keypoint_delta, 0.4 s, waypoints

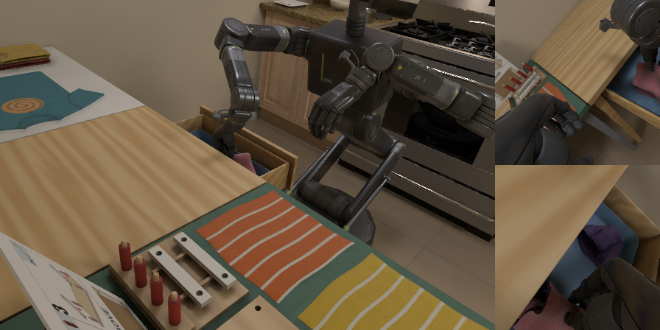R -6 656 1058, 23 95 -20, -69 30 65, 2, tips 15 32 125, 21 50 126, 2 49 126, -12 47 122, -28 49 109. L 245 456 916, 0 100 0, 91 0 42, 37, tips 15 -21 124, 21 -73 125, 4 -72 125, -12 -73 122, -27 -75 109. Base. Camera 739, 5 54 84, 100 -9 0

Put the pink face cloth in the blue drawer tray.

R478538520483508516489502511t505537482i497479489m503489494r500501500l500501500 L500500500t500500500i501500500m500500500r500501500l500500500
